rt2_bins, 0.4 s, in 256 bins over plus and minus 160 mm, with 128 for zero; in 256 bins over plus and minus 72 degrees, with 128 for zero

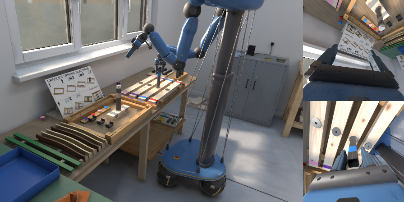R 429 70 178, 0 0 -100, -64 -77 0, 44. L 386 475 401, 44 38 -82, -65 76 0, 94. Base. Camera -824 1576 790, 60 -68 -41, -73 -68 7

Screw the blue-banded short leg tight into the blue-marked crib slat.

0 128 128 128 128 128 128 255 128 128 128 128 128 128 0 128 128 128
